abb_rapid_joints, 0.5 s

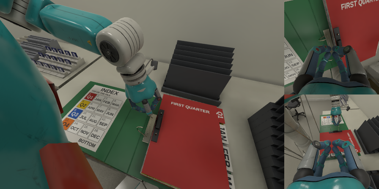R joints 23 29 -18 101 100 -90 69, 357 -110 982, -31 85 -42, 76 -5 -65, 9, tips 0 -11 124, 11 0 123, 0 11 123, -11 0 123. L joints 26 55 -64 129 -142 71 44, 294 195 821, 18 -22 -96, 83 -49 27, 10, tips 0 12 122, 11 0 122, 0 -11 122, -11 0 122. Torso joints 518. Base. Head 46 47. Camera 132 58 1112, 48 49 -73, 72 -70 0
T_ROB_R: MoveAbsJ [22.8,29.0,-18.0,101.4,100.0,-90.1,68.8], vmax, fine, tool0;
T_ROB_R: g_MoveTo 9.0;
T_ROB_R: Set_thumb [0.0,-11.4,123.6];
T_ROB_R: Set_index [11.2,0.0,123.1];
T_ROB_R: Set_middle [0.0,11.0,122.8];
T_ROB_R: Set_ring [-11.0,0.0,123.2];
T_ROB_L: MoveAbsJ [26.1,54.7,-63.8,129.4,-142.3,71.1,44.1], vmax, fine, tool0;
T_ROB_L: g_MoveTo 9.6;
T_ROB_L: Set_thumb [0.0,11.9,122.5];
T_ROB_L: Set_index [11.0,0.0,122.1];
T_ROB_L: Set_middle [0.0,-11.1,122.2];
T_ROB_L: Set_ring [-11.2,0.0,122.3];
Set_torso [517.8];
Set_base [0.0,0.0,0.0];
Set_head [45.9,46.6];

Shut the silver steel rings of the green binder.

T_ROB_R: g_MoveTo 9.4;
T_ROB_R: Set_thumb [0.0,-11.5,123.6];
T_ROB_R: Set_index [11.2,0.0,123.5];
T_ROB_R: Set_middle [0.0,11.7,123.1];
T_ROB_R: Set_ring [-11.3,0.0,123.4];
T_ROB_L: MoveAbsJ [18.0,69.0,-64.4,128.5,-145.6,39.2,25.3], vmax, fine, tool0;
T_ROB_L: g_MoveTo 0.0;
T_ROB_L: Set_thumb [0.0,6.8,121.3];
T_ROB_L: Set_index [3.5,0.0,120.1];
T_ROB_L: Set_middle [0.0,-3.8,120.2];
T_ROB_L: Set_ring [-3.7,0.0,120.2];
